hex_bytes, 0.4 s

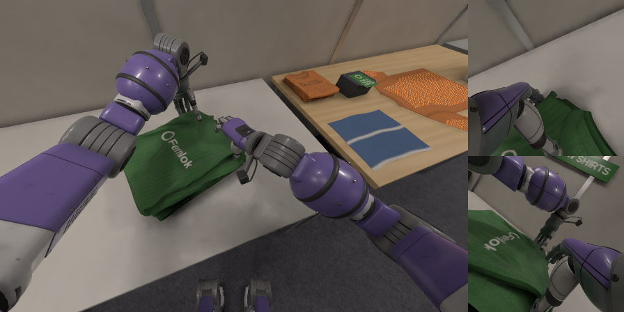R -24 374 324, -27 88 39, -51 -47 72, 90, tips 14 -8 123, 21 97 125, 4 97 125, -12 97 121. L -152 389 469, 28 90 -34, 57 -44 -70, 89, tips 15 3 124, 21 -101 125, 4 -100 125, -12 -98 121. Base. Head 0 54. Camera 1273, 0 81 59, 100 0 0

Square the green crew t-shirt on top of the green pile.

8008008008008008003618038318068008008008008008008008008008017FF8088067F880930F80080080080382C80580981B805800800800800800800800800
